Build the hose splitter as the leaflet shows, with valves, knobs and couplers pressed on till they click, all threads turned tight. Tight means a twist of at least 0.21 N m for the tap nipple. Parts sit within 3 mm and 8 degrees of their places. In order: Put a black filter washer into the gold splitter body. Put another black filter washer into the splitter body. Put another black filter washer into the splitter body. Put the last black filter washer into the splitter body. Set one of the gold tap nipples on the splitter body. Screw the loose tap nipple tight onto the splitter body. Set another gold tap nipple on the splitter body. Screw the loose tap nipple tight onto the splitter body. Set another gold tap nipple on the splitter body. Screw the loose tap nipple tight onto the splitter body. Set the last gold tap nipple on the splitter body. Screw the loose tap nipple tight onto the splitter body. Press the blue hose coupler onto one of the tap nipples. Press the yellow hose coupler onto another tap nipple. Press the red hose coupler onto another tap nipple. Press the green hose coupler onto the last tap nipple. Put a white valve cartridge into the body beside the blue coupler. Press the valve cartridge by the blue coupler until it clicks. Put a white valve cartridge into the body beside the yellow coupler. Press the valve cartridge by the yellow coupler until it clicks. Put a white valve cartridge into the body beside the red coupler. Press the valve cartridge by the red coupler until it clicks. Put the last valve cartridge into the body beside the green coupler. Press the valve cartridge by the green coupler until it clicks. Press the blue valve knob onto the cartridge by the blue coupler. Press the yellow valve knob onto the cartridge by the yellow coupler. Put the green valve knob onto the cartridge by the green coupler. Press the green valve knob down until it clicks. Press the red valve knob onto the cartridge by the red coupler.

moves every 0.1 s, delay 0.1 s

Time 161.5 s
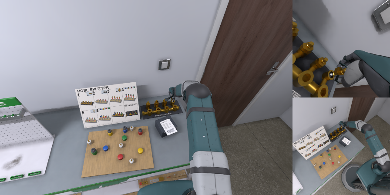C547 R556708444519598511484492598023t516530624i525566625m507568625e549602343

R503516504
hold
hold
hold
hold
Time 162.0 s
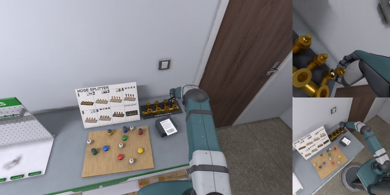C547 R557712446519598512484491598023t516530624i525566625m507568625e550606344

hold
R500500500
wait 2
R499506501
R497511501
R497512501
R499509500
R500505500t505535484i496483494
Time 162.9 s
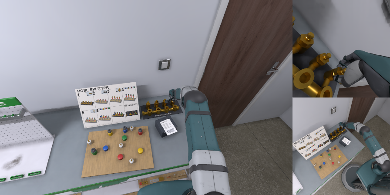C547 R556716446519598512484491598023t516530624i525566625m507568625e550610344

Rt503526490i497488496m499481492
Rt503528489i497487496
Rt504532486i497485494m499479490
R501502499t503527490i498488496m499483493
Rt501509498i499496499m500494498
Rt500499500i500501500m500501500
Rt500497500i500503500m500503500
Rt500495500i500505500m500505500
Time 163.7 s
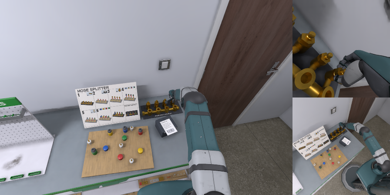C547 R556717446519598512483491598024t516529624i524566625m506570626e550611345

Rt500489500i500509500m500507499
Rt499491501i499510501m500505500
Rt499495501i500504501m501500500
Ri500499500m500497500
Ri500497500
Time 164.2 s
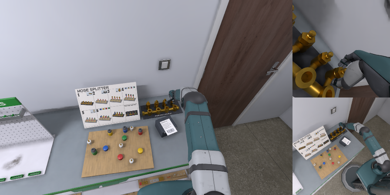C547 R556717446519598512484491598044t515519624i524577625m506577626e550611345

hold
hold
R496499501499503504500
R492499502498507507500
R491499502498509509500
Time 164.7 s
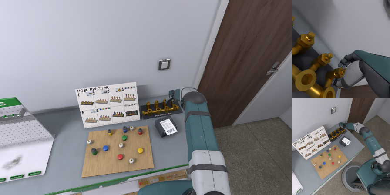C547 R555717446516598510487492599040t515519625i524574625m506574625e549611345

R491498501498509509500
R491498501498510509500
R491499500498509509500
R493500494499506506500
R498499489
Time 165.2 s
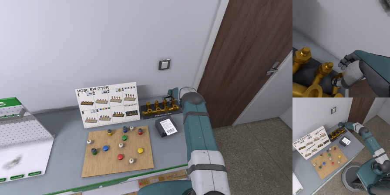C547 R550716446501600505504495600040t515519625i524574625m506574625e548612345

R512499490500502500500
R526499495500504500500
R534501496499505500500
R536501497499505500500m498493499
R526501508m499492499
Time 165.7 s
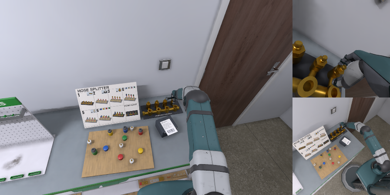C547 R559716443501600506510494599045t515519625i526581626m507578626e552608344

R512501520i498492499m500497499
R491501519500498500500m501500500
R476500510500496500500i500499500m500501500
R468499504501495500500i500501500m500501500
R469499501501496500500
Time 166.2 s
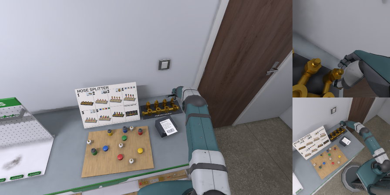C547 R557716449501600505508495600043t512516625i524573625m506574625e552616345

R478500490500497500500t504504499
R492501478500499500500
R510499479500502500500t500501500
R525499489500504500500
R533501496499505500500
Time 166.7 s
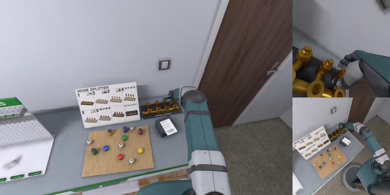C547 R552716444501600506506494600043t515520624i524574625m508580626e549609345

R536501498499506500500m498492498
R527501507m499491498
R512501520i499492500m500497500
R490501520500498500500m500500501
R475500511500496500500i500499500
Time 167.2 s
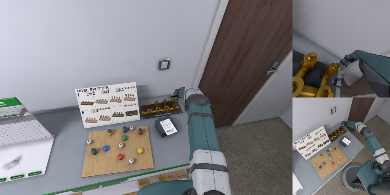C547 R562716449501600505512495599039t515520624i524574625m506573625e554614345

R469499503501495500500i500501500m500501500
R469499500501495500500t504502500
R478500490t504504500
R492501478
R511499480500502500500t500501500
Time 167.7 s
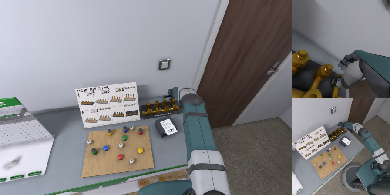C547 R550717447501600505505495600040t515519625i524574625m506574625e549614344

R525499489500504500500
R533501496499505500500
R535501498499506500500m498492498
R527501508m499491498
R513501519i498492499m500497500
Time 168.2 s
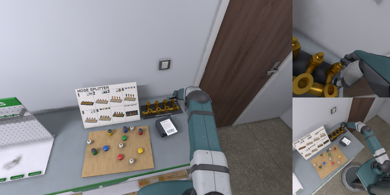C547 R561716443501600505512495599043t515520625i525579626m506575625e553609344

R491501519500498500500m500500501
R475500511500496500500i500499500
R468499504501495500500i500501500m500501500
R469499500501496500500
R478500490500497500500t504504500
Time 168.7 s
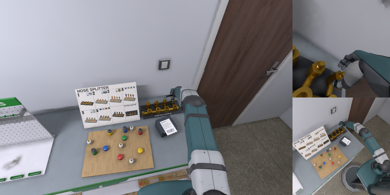C547 R552717450501600505506495600041t514518625i523574625m506574625e549616345

R492501478500499500500t502502500
R510499480500502500500t500501500
R525499489500504500500t499500500
R533501496499505500500
R535501495499506500500m498492498
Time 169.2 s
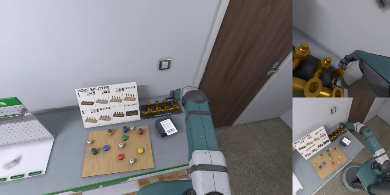C547 R555716443501600506508494600044t515520625i524575625m508582627e550608344

R526501494m499491498
R513500496i499491500m500497500
R502500499i499492500m500500501
Ri500493500
R501501501i500493499m500501500
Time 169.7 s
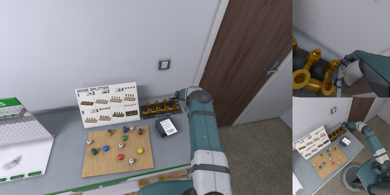C547 R563717442501600505512495599041t515519625i524577626m506574626e554608344

R502501512500500500500
R499501523
R488500520500498500500i500499500
R475500510500496500500i500503501
R468499504501495500500
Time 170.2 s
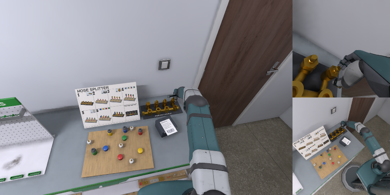C547 R558717449501600505509495599040t513518625i524571625m506574625e552617345

R468499501501495500500t502502500i500503500
R478500490
R493501478
R510499479500502500500
R524499489500504500500
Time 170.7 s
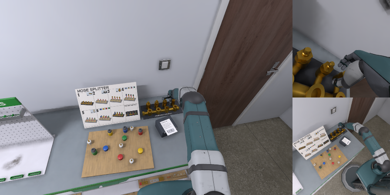C547 R550717444501600506505494600040t515519625i524574625m506574626e548611345

R533501496499505500500
R536501498499506500500m498491498
R527501508m499490498
R513501519i498492499m500497499
R491501519500498500500m500501500
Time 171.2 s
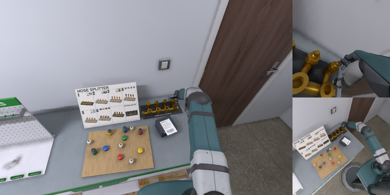C547 R562717446501600505512495599040t515519625i524576625m506573625e553611345

R475500511500496500500i500499500
R468499504501495500500
R469499501501496500500i500501500
R478500490500497500500t503504499
R493501478
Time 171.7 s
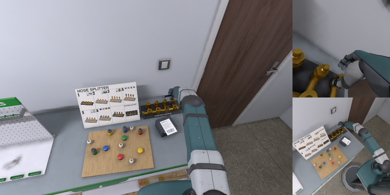C547 R551717449501600505505494600041t515519625i524574625m506574625e549616345

R511499479500502500500
R525499489500504500500t500499500
R533501496500505500500
R535501498499506500500m499491498
R527501507m499491498
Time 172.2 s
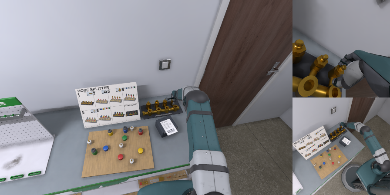C547 R559717443501600506510494599045t515519624i525581626m506578626e552609344

R513501519i499492500m500497500
R491500520500498500500m500500501
R475500511501496500500i500499500
R468499504501495500500m500501500
R469499500500496500500i500501500
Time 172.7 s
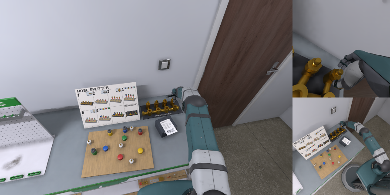C547 R557717449501600505508495600042t512516624i524573625m506574626e552617345

R478500490500497500500t503504500
R491501478
R505499480500501500500t500501500
R513499490500502500500
R511501498
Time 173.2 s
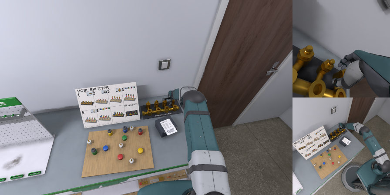C547 R551717444501600506506494600041t515519624i524574625m507577626e548609345

R508501500
R507500505m498495499
R508501509500502501500m498494499
R513502507m498494499
R517502501501502499500m498495499
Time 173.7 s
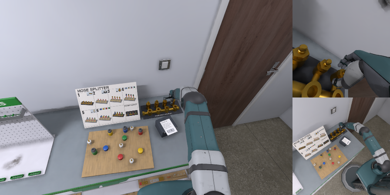C547 R554717446501600506507494600040t515519624i524574625m506575625e550612344

R511502498501496496500m499496499
R503500499501491492500
R499501500501488490500
R499500499501487489500m501499500
R499500499501487489500m501500500
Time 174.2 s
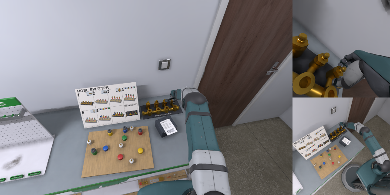C547 R557718446511599508494492600039t515519624i524575625m505572625e551612344

R498500499501487489500
R497501499502487489500m501500500
R498501498502488489500m501501500
R499500499502493493500
hold
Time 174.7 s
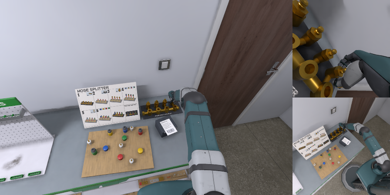C547 R557718445528595515471493595040t515519624i524575625m507574625e549611345

hold
R499500499501495495500
R499501498503490490500m500499500
R498501498505488488500
R498501498506489488500m499499500
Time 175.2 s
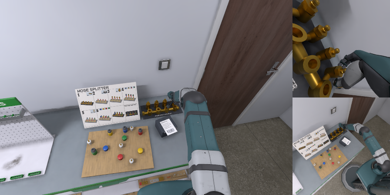C547 R557718445535591522461493592040t515519624i524575625m507575625e549610344

R498501498507489488500
R498501497507489488500
R498500498505493492500
hold
R499500499m501497499
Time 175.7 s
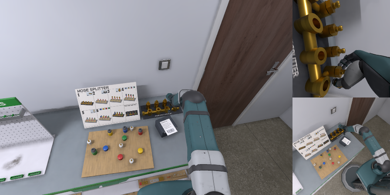C547 R557718445546581537446493584041t515519624i524575625m506576626e548610344

hold
Rt500505500i500495500m501498499
Rm500499499
Ri500495500m500499500
Rt500503500i500500499
Rt500503500m500499500
Rt500503500
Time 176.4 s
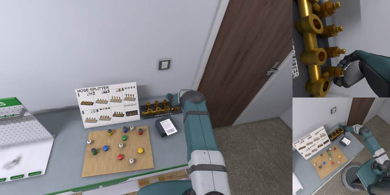C547 R556718445546581537446493584034t515525624i524572625m507576626e548609344

Rt500503500i500501500
Rt500503500
Rt500503500
Rt500499500
Rt501509497i499495499m500493498
Rt502520493i498490498m499488496
hold
Rt502522492i499489498m499487496
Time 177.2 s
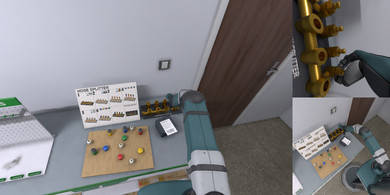C547 R556718445546581537446493584027t515531623i523572625m506575625e548610344

Rt503525490i499487497m500485496
Rt504529488i499485497m500483495
Rt504533485i498483496m499482494
Rt505536482i498481495m499480493
hold
Rt505538481i498479494m499478492
Rt505535483i498481494m499480493
R501500499t504529488i498485496m499483495
Rt503527489i498486496m499485495
Rm499484495
Rt504531487i498484496m499482494
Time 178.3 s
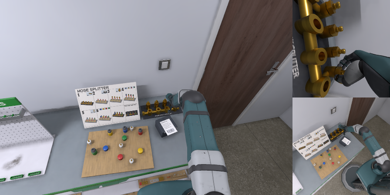C547 R556718445546581537446493584026t515532623i524571625m507574625e548609344

R502499500498502503500t505536482i498480494m499479492
R502499501495507508500t505538481i498479494m499478492
R503498501493511512500
R503498501493512514500
R503499501494513514500
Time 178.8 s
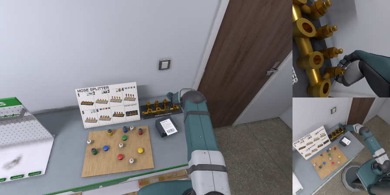C547 R556718445537589525458493590025t515532624i525570625m507574625e549610344

R504499501494513513500
R504499501495514513500
R504499501496514513500
R504499500497515513500
R504499500498515513500t508538481
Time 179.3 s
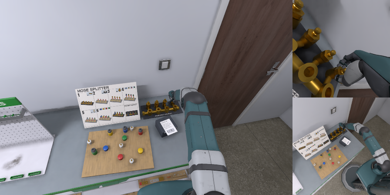C547 R557718445522597511479493598024t513532623i526570625m506573625e550611344

R504498500499515512500
R504498500500514512500
R504498500500515512500i495479493
R504498500501515512500
R505498500501515512500t512536481
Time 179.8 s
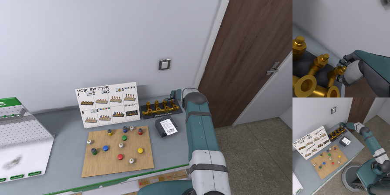C547 R557718445503600507506493600023t510534623i527570625m506572625e551612344

R505498500502515512500
R505499500503515512500
R505499499504515512500t515536481i494478492
R505499499504515512500
R506499499505514512500
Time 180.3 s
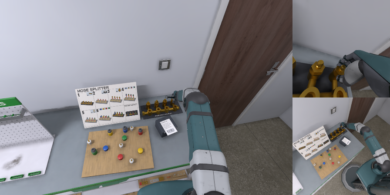C547 R557718445485598513532493595022t509534622i527570625m506572625e552611344

R506499498506514512500t517536481
R506499498506515513500
R506500498507515513500t519536481i494477491
R506500497509514513500
R506501497510514513500t521536481i494476491
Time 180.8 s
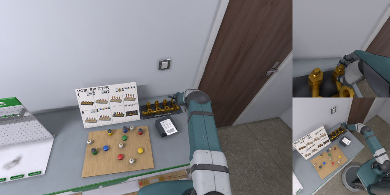C547 R557718445469591527554493584022t507535622i526571626m507572625e553610344

R506501497510513513500
R506501497510512512500t523536480i494474490
R506502497509510510500
R505504498508508509500t512534482i496481494
R505504499506507508500
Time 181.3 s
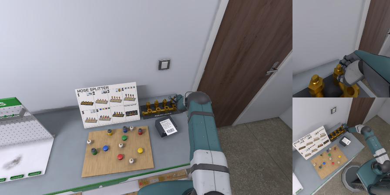C547 R556717445460578548569492572019t507536622i525568625m506572625e553611345

R505504499505505506500
Rt514530485m499478491
R505503500
hold
R505502500500501501500
Rt508515495i498490497m499488496
Rt501500500i500501500m500499500
